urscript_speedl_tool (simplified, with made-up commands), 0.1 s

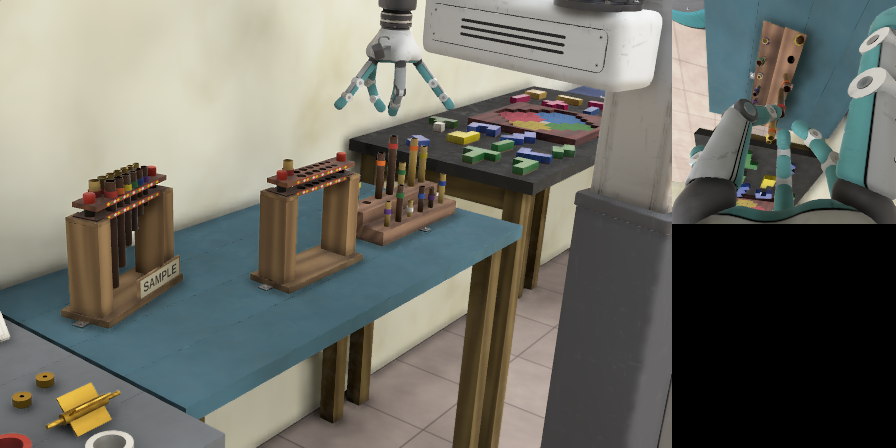R 122 371 1696, 0 100 -1, -26 1 96, 21, tips 0 -19 147, 111 -36 131, 11 14 146, -11 15 146, -109 -35 133. Base. Camera 1223, 2 34 94, 100 -5 0

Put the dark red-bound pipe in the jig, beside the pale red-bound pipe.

speedl(in_tool([-0.029, 0.037, 0.103, -0.01, 0.00, 0.10]), a=5)
rq_move(218)
set_thumb([0.000, 0.000, 0.000])
set_index([0.015, -0.001, -0.016])
set_middle([0.000, 0.000, 0.000])
set_ring([0.000, 0.000, 0.000])
set_little([-0.023, -0.007, -0.029])
set_base([0.000, 0.000, 0.00])
